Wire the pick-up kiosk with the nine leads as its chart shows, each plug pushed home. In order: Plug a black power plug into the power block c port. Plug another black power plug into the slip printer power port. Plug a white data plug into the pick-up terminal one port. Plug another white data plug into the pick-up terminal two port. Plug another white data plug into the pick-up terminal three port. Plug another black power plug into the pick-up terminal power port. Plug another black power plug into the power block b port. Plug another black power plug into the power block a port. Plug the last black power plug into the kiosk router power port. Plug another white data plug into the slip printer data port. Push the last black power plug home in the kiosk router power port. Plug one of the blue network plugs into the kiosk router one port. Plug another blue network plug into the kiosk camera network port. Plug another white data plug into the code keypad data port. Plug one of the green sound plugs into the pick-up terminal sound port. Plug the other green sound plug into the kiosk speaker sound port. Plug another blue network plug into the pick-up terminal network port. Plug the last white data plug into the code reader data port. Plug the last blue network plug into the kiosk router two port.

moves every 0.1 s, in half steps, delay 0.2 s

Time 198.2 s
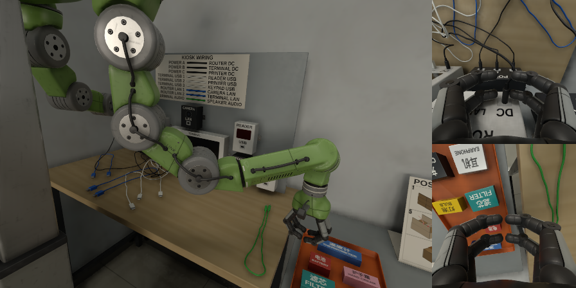C516 R572603380502600504422500563003t519491631i518510630m482509631r482491630e494552372 L397573553501600501412500548021t518519630i518482630m482481631r482519630e383529479

L492478494t500502501m500501500
L486474483t500501501
L480476468500502500500t500503500i500497500m500497500r500503500
Re502502502 L473482443500508500500e487498452
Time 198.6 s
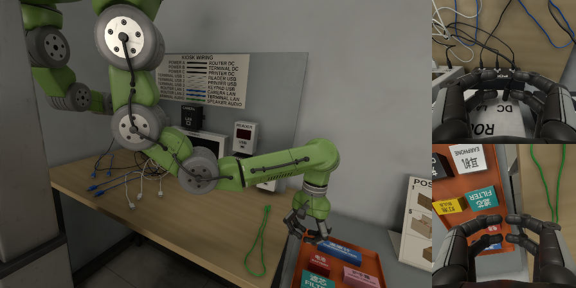C516 R572603380502600504422500563003t519491631i518510630m482509631r482491630e494552372 L396569552501600501413500548022t518520631i518482631m482482631r482518631e383529478

L467494419500514500500t501504499r500503500
L483506406500530500500t501500499r500501500
L503524407498546500500t500498500
L520538409498564500500t500497500
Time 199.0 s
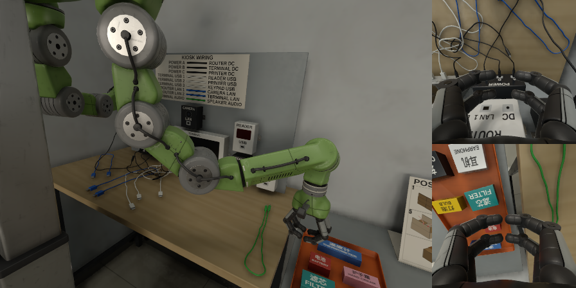C516 R572603380503600504422500562003t519491631i518510630m482509631r482491630e494552372 L392568538501600502419500558028t519524631i518479631m482479631r482521631e380531465

L530546409498580500500
L535546412498588500500
L533542412498590500500
L532540415500592498500
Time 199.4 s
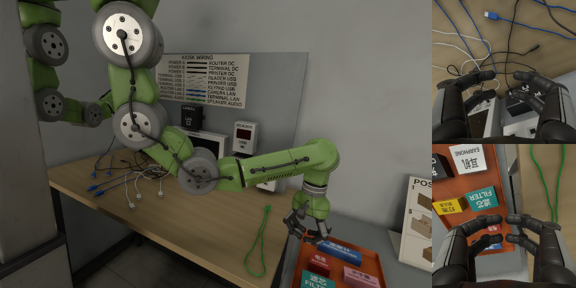C516 R572603381502600504422500563003t519491631i518510630m482509631r482491630e495552372 L398576519502600502460499592026t518521631i518479631m482479631r482521631e379538447

L530538417500592498500
L533538421498592498500
L538538422498590498500
L541540421498590498500
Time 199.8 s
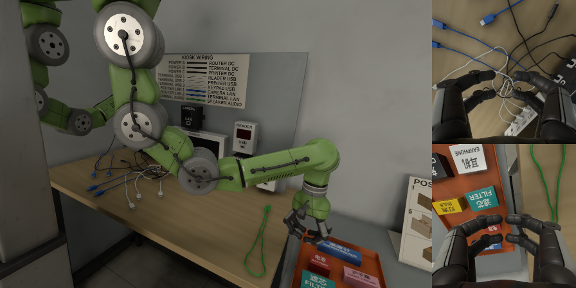C516 R572603380503600504422500563003t519491631i518510630m482509631r482491630e494552372 L405584502503600500526499597026t519521631i518479631m482479631r482521631e378541432

L544540416498590498500
L547542409498590498500
L549544401498586498500
L548544397498578498500
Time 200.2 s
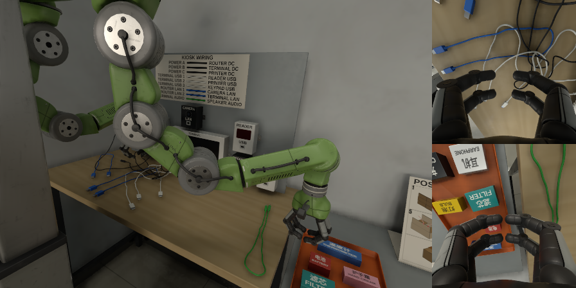C516 R572603380502600504422500563003t519491631i518510630m482509631r482491630e495552372 L416594482501600497585500553026t519521631i518479631m482479631r482521631e374543421

L547544399497566497500
L538540413497542497500
L529536430498520498500
L523538439
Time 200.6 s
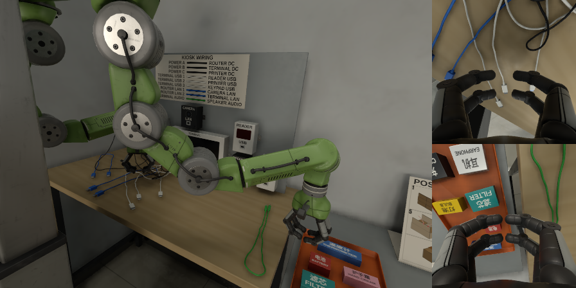C516 R572603380503600504422500563003t519491631i518510630m482509631r482491630e495552372 L424602464500600495599500516026t519521631i518479631m482479631r482521631e368545413

L519540448500502498500
L509538469
L503532485
L499518496
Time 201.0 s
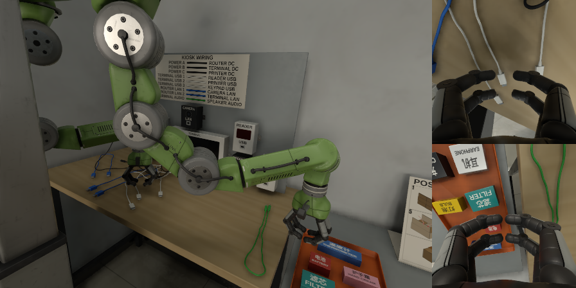C516 R572603380502600504422500563003t519491631i518510630m482509631r482491630e495552372 L429611453500600495599501512026t519521631i518479631m482479631r482521631e365548412

hold
hold
hold
L492506502500490500500
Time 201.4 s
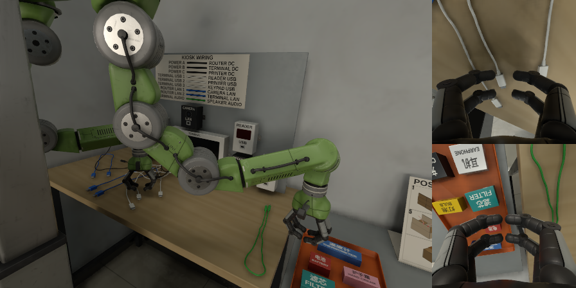C516 R572603380502600504422500563003t519491631i518510630m482509631r482491630e495552372 L429613453501600495599500513026t519521631i518479631m482479631r482521631e365549412

L489512505500478500500
L485518507500466498500
L481522508500460498500
L483526506500470500500
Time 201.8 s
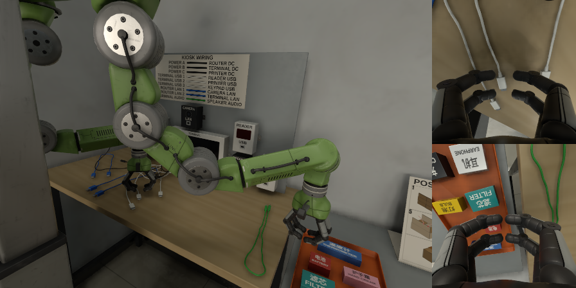C516 R572603380502600504422500563003t519491631i518510630m482509631r482491630e495552372 L428615454502600495596500527026t519521631i518479631m482479631r482521631e364550411

L489526505500486500500
L495524503
L496522501t500497500i500503500m500503500r500497500
L498512498t500495500i500505500m500505500r500495500
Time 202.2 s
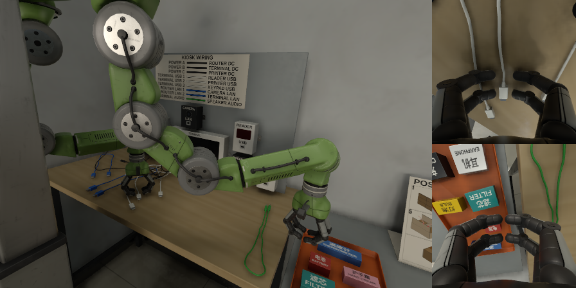C516 R572603380503600504422500563003t519491631i518510630m482509631r482491630e495552372 L425621455502600495592500540026t519521631i518479631m482479631r482521631e364552410

Lm500505500r500495500
L495506497500500500500i500504501m500505500r500495500
Lt500498501i500504501m500505500r500495500
Li500504501m500505500r500495500
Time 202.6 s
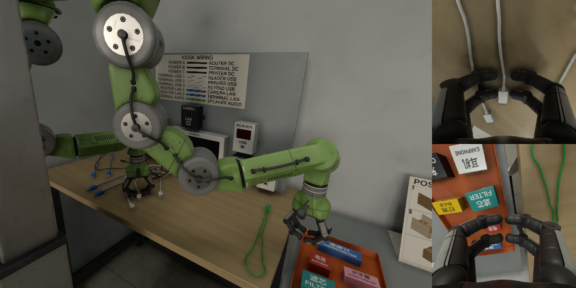C516 R572603380502600504422500563003t519491631i518510630m482509631r482491630e495552372 L426622455502600496592500540016t519516630i518484630m482485631r482516631e364552410

Lt500497501i500504501m500500499r500500499
Lt500497500i500504500r500500499
Lt500496500i500505500
hold
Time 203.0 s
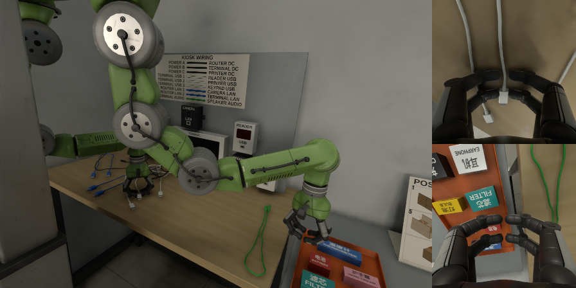C516 R572603380503600504422500563003t519491631i518510630m482509631r482491630e495552372 L426622455502600496592499540009t519513630i518488630m482485631r482516631e364552410

L496504499t500497501i500504501
Lt500497501i500504501
Li500504501
Lt500497501i500504501
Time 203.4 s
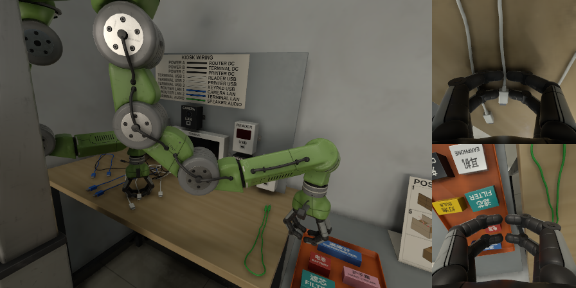C516 R572603380502600504422500563003t519491631i518510630m482509631r482491630e495552372 L426622455502600496592500540001t518510630i518492630m482484630r482516631e364552410

Lt500497500i500505500
Lt500501500i500505500
Lt500493495i500512492m500512494r500487493
Lt500485489i500523482m500523485r500476484
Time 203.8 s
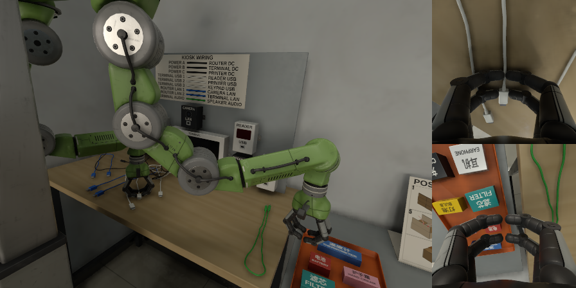C516 R572603380503600504422500563003t519491631i518510630m482509631r482491630e495552372 L426622455502600496592500540000t518510631i518494631m482484630r482516631e364552410

Lt500479483i500529473m500530476r500470476
Li500528475m500530477
Lt500480485
hold
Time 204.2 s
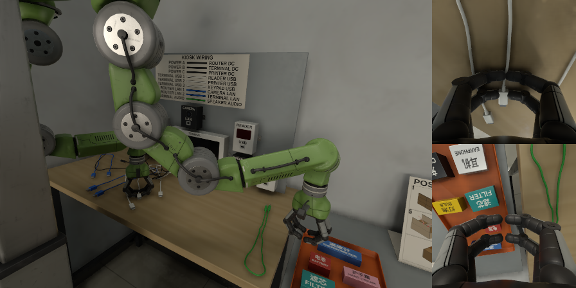C516 R572603380502600504422500563003t519491631i518510630m482509631r482491630e495552372 L426622455502600496592500540000t518509630i518495629m482486630r482514629e364552410

hold
Lr500470477
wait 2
L495502497
L495492497
L497482497
L498466498t500480484
L498458498
L498458500
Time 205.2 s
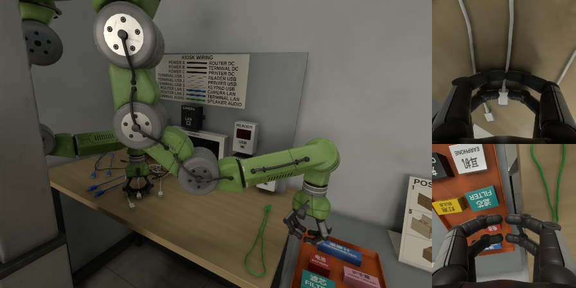C516 R572603380502600504422500563003t519491631i518510630m482509631r482491630e495552372 L425619455502600495592500540000t518508630i518495629m482486630r482514630e364551410

L498464498
L498478500
hold
hold
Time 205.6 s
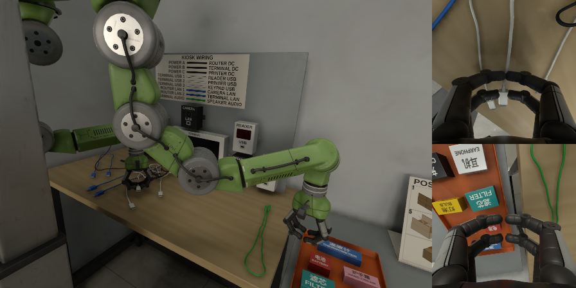C516 R572603380502600504422500563003t519491631i518510630m482509631r482491630e495552372 L425611455502600495592500540000t518508630i518495629m482486630r482514630e363549410

hold
hold
L490494510500496500500
L481488525500490500500
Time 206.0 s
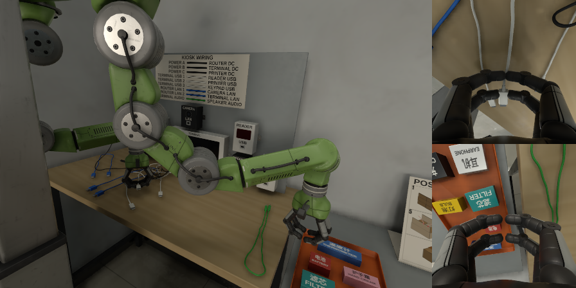C516 R572603380502600504422500563003t519491631i518510630m482509631r482491630e495552372 L425611455502600495592500540000t518508630i518495629m482486630r482514630e364549410

L466480547500478500500
L452474566500464500500
L441466583500450500500
L433462593502438502500
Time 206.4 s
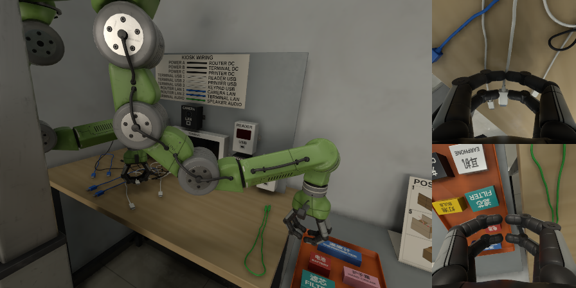C516 R572603380502600504422500563003t519491631i518510630m482509631r482491630e495552372 L418607466504600495582500558000t518508630i518495629m482486630r482514630e366548410

L429460594503428503500
L429458594501420504500
L431458594500416502500
L433458593500412502500
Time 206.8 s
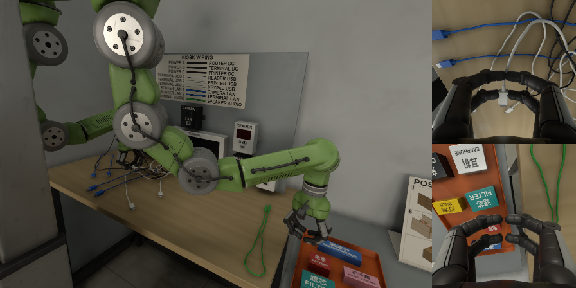C516 R572603380502600504422500563003t519491631i518510630m482509631r482491630e495552372 L406599484504600498548500588000t518508630i518495629m482486630r482514630e372547416

L435458591501410504500
L438458590501410504500
L440460590500414502500
L443460591500416502500
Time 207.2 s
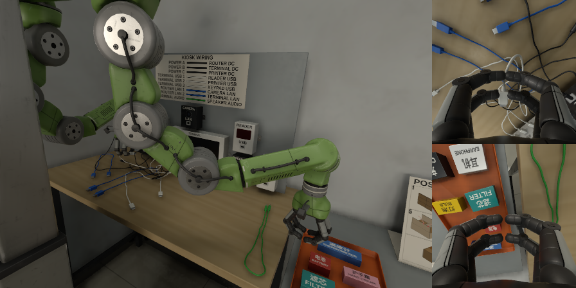C516 R572603380502600504422500563003t519491631i518510630m482509631r482491630e495552372 L393591504504600500485501599000t518508630i518495629m482486630r482514630e375546430

L443456593500420502500
L444456595500424502500
L444458595500434502500
L445460593500444502500
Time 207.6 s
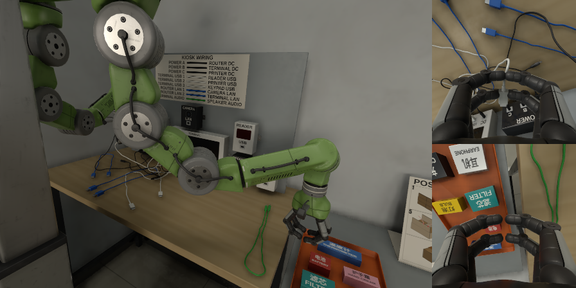C516 R572603380503600504422500563003t519491631i518510630m482509631r482491630e494552372 L381582523503600501432501574000t518508630i518495629m482486630r482514630e374541449

L454464584502460502500
L464470574502476502500
L472476566502488502500i500529475
L480478564
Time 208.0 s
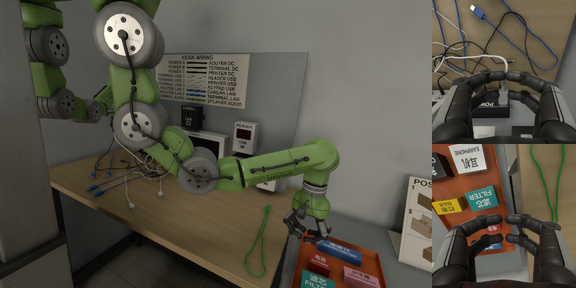C516 R572603381503600504422500563003t519491631i518510630m482509631r482491630e494552372 L371575544501600501412501548000t518508630i518495629m482486630r482514630e371534467

L492484563
L504490563m500531477
L512496551
L514500534i500529474
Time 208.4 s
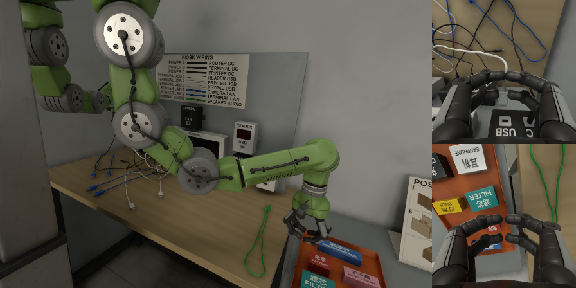C516 R572603380503600504422500563003t519491631i518510630m482509631r482491630e494552372 L370572557501600501412501547000t518508630i518495630m482486630r482514630e370526480

L511500514t501479483m500531476
Lr500469476
hold
Lt499480484
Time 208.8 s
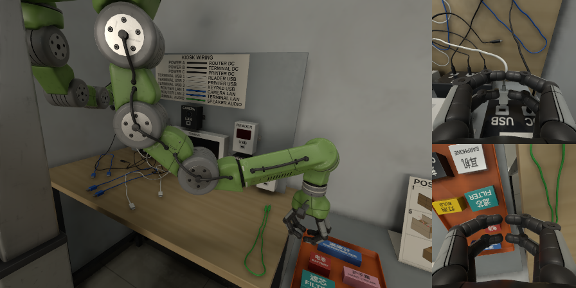C516 R572603381503600504422500563003t519491631i518510630m482509631r482491630e494552372 L371572560501600501412500547000t519508630i518496630m482486630r482514630e371524483

Lt499482486i500527476
L500500500
Lt499481485i500528475
Lt499481484i500528474
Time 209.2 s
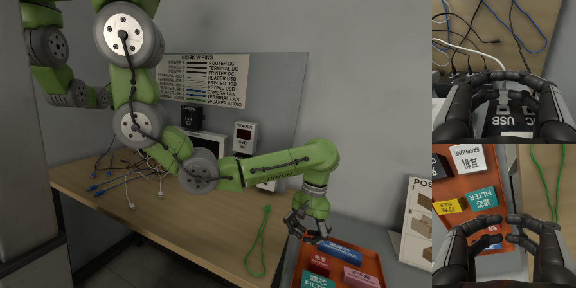C516 R572603380503600504422500563003t519491631i518510630m482509631r482491630e494552372 L371572560501600502412500548000t519507630i518496630m482486630r482514630e371524483

hold
hold
L500498500
L503496503
L503496505
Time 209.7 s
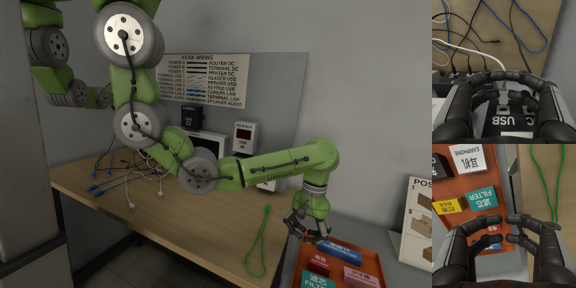C516 R572603380503600504422500563003t519491631i518510630m482509631r482491630e494552372 L372572561501600502412500548000t519506630i518496630m482486630r482514630e371524484

L503500505
L503500505
L501498506
L501498506
